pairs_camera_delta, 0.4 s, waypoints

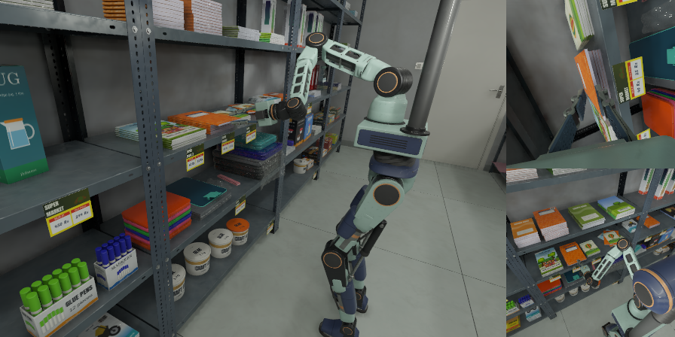R -76 -218 1201, -85 3 52, 18 95 24, 24. Base. Camera 1263, 5 -92 -38

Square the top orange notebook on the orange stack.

position x=-28 y=-11 z=+22 rotation rx=+0.0 ry=+0.0 rz=+0.1 | base forward=+0 left=+0 turn_left=+0.0
